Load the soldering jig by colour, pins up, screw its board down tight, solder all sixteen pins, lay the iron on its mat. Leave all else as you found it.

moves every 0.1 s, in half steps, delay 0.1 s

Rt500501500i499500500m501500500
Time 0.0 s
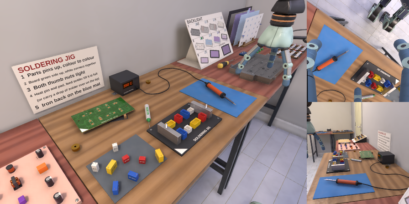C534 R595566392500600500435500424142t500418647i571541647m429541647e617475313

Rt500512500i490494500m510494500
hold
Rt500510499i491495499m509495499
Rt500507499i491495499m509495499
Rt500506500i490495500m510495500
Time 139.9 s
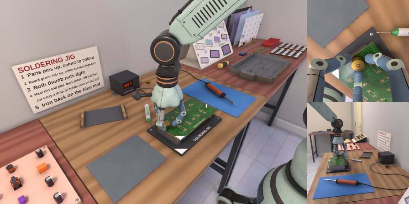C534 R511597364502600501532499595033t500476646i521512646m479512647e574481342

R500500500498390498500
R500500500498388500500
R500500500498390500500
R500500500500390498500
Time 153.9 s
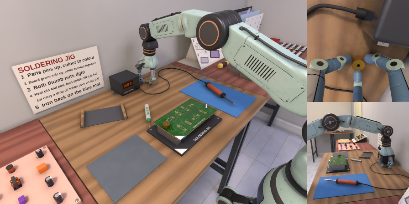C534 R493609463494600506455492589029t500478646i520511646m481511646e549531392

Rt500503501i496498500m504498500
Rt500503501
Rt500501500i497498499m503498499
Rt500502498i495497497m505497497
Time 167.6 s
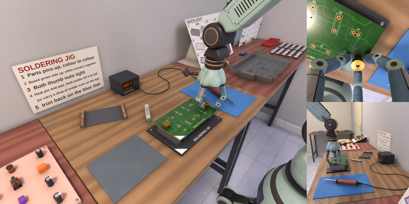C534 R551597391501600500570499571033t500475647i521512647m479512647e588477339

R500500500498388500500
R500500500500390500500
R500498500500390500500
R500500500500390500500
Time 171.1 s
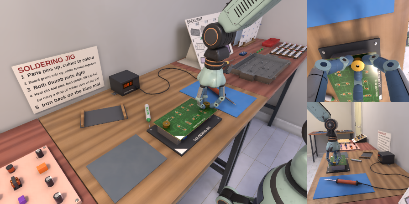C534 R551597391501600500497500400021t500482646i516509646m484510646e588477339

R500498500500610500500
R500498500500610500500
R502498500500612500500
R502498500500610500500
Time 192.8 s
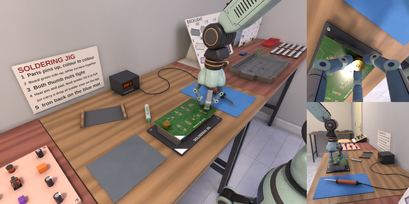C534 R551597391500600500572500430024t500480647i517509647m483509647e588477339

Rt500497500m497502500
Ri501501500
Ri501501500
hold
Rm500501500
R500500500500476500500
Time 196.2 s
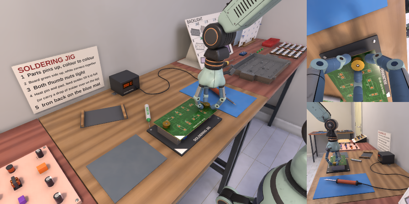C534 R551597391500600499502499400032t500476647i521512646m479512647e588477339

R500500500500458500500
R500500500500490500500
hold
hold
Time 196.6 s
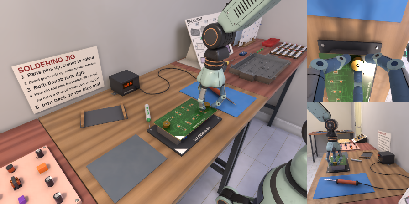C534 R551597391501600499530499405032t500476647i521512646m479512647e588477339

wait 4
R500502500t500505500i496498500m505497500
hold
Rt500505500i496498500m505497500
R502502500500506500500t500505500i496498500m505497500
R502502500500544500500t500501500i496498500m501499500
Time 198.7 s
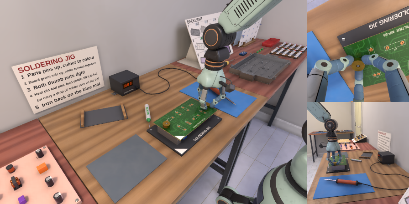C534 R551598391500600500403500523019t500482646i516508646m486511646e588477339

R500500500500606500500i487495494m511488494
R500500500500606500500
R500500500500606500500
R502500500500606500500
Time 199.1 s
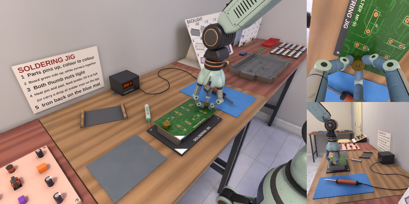C534 R551598391501600500440500580020t500482647i516508646m485510647e588477339

R502500500500608500500i485498494m509486493
R500500500500606502500i483499493m509485492
R500500500500604502500t500512495i481500492m510483492
R502500500500598500500t500514494i479501491m511479490
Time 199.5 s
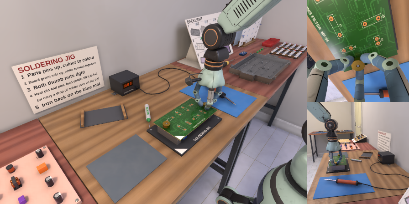C534 R551598391500600500524500597020t500483646i517504646m488513647e588477339

R502500500500590500500i477504491m510475489
R502500500500586500500t501514493i476505490m508475489
R502500500500580500500t501514493i476506490
R502500498498552500500
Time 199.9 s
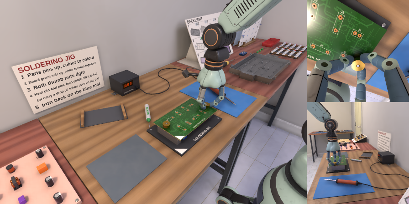C534 R550598391500600500580500560019t500482647i515506646m490515646e588477339

Rt501515493i481502492
hold
hold
R503500493500522498500t501515493i481504492m506473490
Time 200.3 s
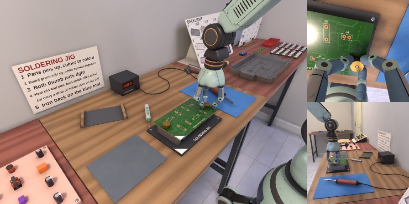C534 R550598392500600500591500541018t500483647i514505645m492516645e587477340

R503500493500544498500
R503500493500552500500
R501500494500550500500
R499500496500532498500t501516493i483499492m504474491
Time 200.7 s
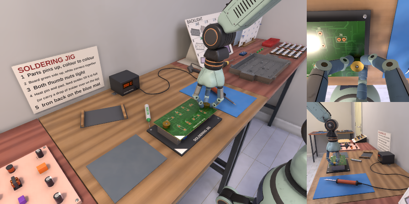C534 R551598392500600500598500518018t500482647i512510645m493516645e588477339

R500500498500514498500t501516492i484494492m506477491
R498500500500504500500t501516492i491489494
Rt501517492i496487496
Rt501517492i497487497
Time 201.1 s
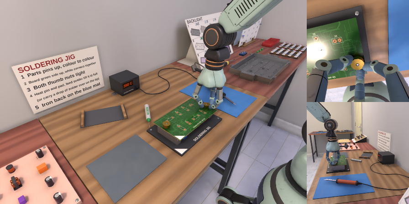C534 R551598391500600500600500504018t500481647i505515643m490511646e588477339

Rt501513494i496493497m507487493
Rt500505498i499497499m502495498
Rt500499500i500501499m499501500
Rt500497500i502501500m497501500
Rt500495500i504502500m495501500
Rt500485499i518506502m482506500
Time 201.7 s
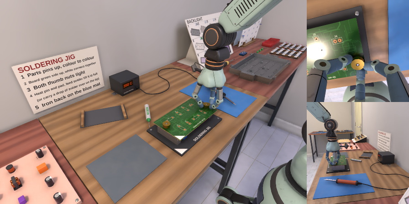C534 R551598391500600500600500503022t500479647i507517643m489514646e588477339

Rt500484499i522507502m480506500
Rt500490499i518499502m486503500
Rt500499500i509496502m495500501
Rt500503500
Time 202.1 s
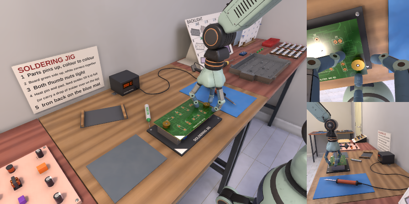C534 R551598391500600500600500503054t500464646i527520646m471518646e588477339

hold
Rm501499500
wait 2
R500498500
R500486500
R503470506
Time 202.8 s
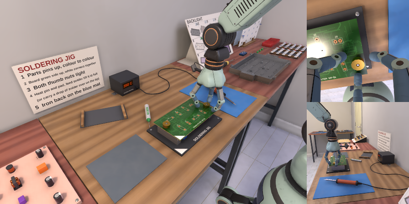C534 R551597391500600500600500504051t500467646i529517647m471517647e588477339

R512454522500492500500
R522446543500486500500
R534458567500484500500
R546478587500482500500
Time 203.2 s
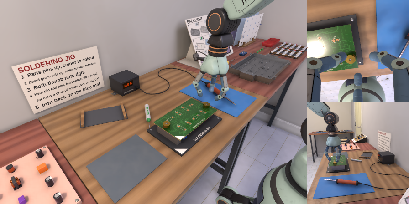C534 R554587398500600500599500510051t500467646i529517647m471517647e590476336

R550492597500482500500
R550500599502482498500
R550506597502482498500
R549510593502482500500
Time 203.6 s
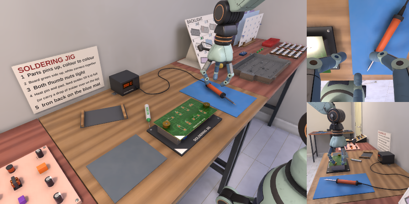C534 R563585416500600499598500522051t500467646i529517647m471517647e586478346

R543526580502482500500
R531542561502484500500
R519542535502490500500
R507530515502496500500
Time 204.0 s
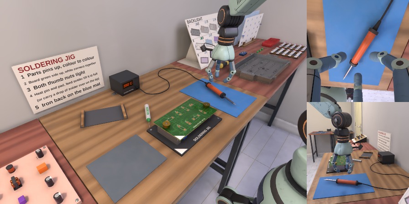C534 R573592434500600499594501535051t500467646i529517647m471517647e585483360

R501516504
hold
hold
hold
R502508500t500488500i510505500m489506500
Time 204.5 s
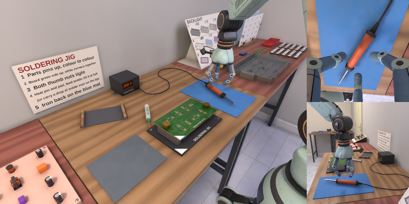C534 R573595435500600500593500536051t500467646i529517647m471517647e584485364

R502518500t500486500i512506500m488507500
R502524500
R502526502500498498500
R502526502
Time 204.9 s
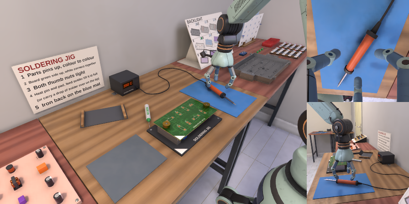C534 R574599435500600500593500536075t500454646i539522647m461523647e584486365

R500528500500500500500
R498528498
R498528498
R498526498
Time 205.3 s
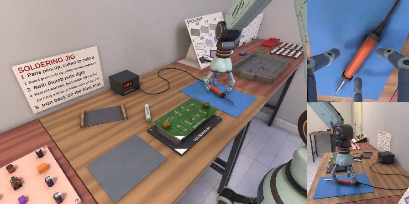C534 R574605435500600500593500537078t500453646i540523647m460523647e583487368

R498520498
R498510500
R500504500
hold
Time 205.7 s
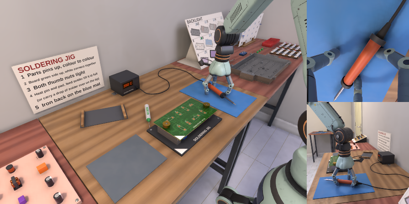C534 R573608435500600500593500537077t500453646i540523647m460523647e583489370

Ri501501500
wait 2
Rm499500500
Rt500517501i488493500m512493500
Rt500511504i487493500m512492500
Rt500522497m511494500
Rt500525493m506496499
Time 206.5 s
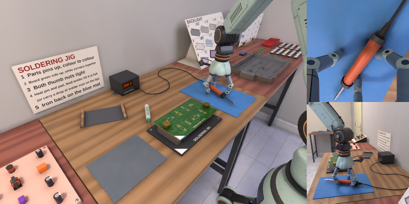C534 R573608435500600500593500537062t500461648i534520647m467519647e583489370

Rt500524492i497498499
Rm502499500
Rt500508497
Rt500510495i499499500
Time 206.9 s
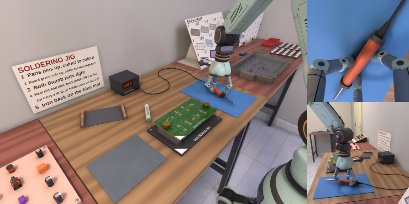C534 R573608435500600500593500537039t500484643i529517646m471517646e583489370

Rt500513494i499498500m501498500
Rt500514493
Rt500514492i499496500m500496500
hold
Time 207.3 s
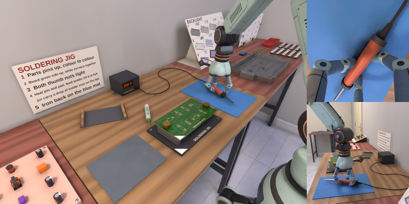C534 R573608435500600500593500537038t500487642i528519646m472518646e582489370

hold
R502490500
R500474500
R491454497500496502500
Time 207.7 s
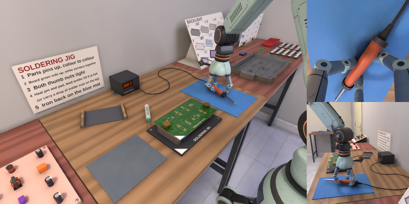C534 R573607435501600500593500537038t500490640i528521647m471520647e583488370

R482440493502492502500
R471424487505488503500
R462412482505486505500
R453410478505484505500
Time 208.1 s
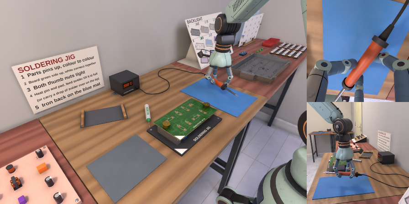C534 R571597434500600501591500540038t500490640i528521647m471521647e584484362

R447420475503482506500
R432442472503482506500
R416466464505484505500
R407484460505484505500
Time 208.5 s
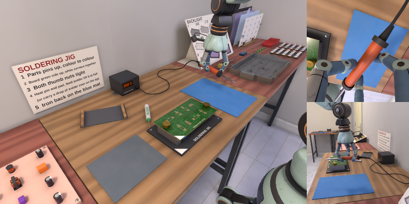C534 R558578428495600505585502553038t500490640i528521647m471521647e585480350

R407496458503484508500
R407500460503484508500
R407500458503484508500
R405502458501484508500
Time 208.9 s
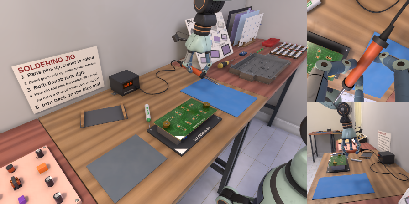C534 R537576419490599508578503563038t500490640i528521647m471521647e584479346

R405502458501484508500
R407500460503484508500
R405500458503482508500
R405500460501484508500
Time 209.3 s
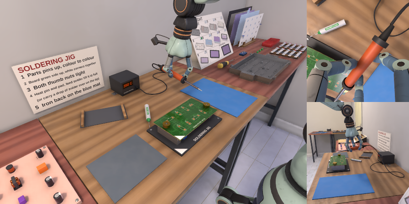C534 R517576410485598508569505572038t500490640i528522647m471521647e580480347

R407502460501484508500
R407502458501484508500
R407502458501484508500
R407512460502482510500
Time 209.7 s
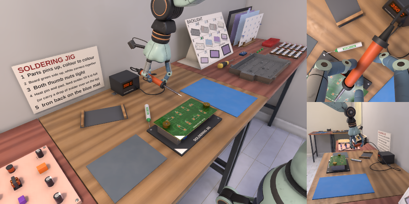C534 R496576401479597508560506580038t500490640i528522647m471521647e574482349

R412526461502482510500
R423548467501482508500
R434566471501484508500
R447570479501486508500
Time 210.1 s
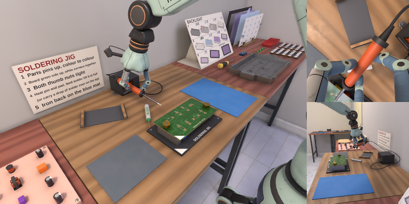C534 R477582393473596506548508587038t500490640i528522647m471521647e564487351

R463564484501488508500
R480548491
R493532497500498502500
R500516500
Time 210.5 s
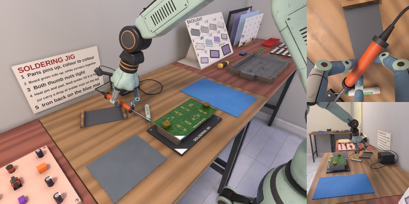C534 R468595389469595504541509591038t500490640i528522647m471521647e556493353

hold
hold
hold
R500506500
R500514502
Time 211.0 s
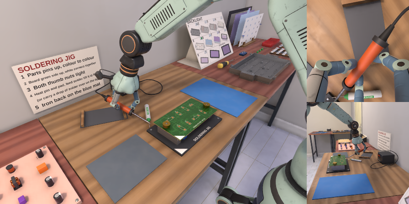C534 R468597389468595504540509591038t500490640i528522647m471521647e555493354

R500514502
R500510500
R500506500
R500504500
